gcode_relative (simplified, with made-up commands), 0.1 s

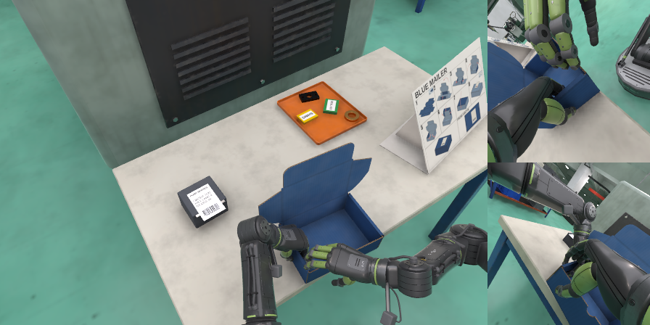R 446 105 107, 39 25 -89, 75 48 46, 69, tips 15 5 125, 21 89 125, 4 89 125, -12 90 122, -27 89 109. L 548 116 31, 1 -1 -100, 24 97 -1, 3, tips 17 -41 123, 22 -60 125, 4 -58 123, -12 -58 120, -27 -58 108. Base. Camera 223 414 989, 56 -29 -77, -52 -85 -6

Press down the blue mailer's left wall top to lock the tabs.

T1 G91 G1 X0.0 Y0.0 Z0.0 A0.0 B0.0 C0.0 S69.3
T2 G91 G1 X0.0 Y0.0 Z0.0 A0.0 B0.0 C0.0 S0.0
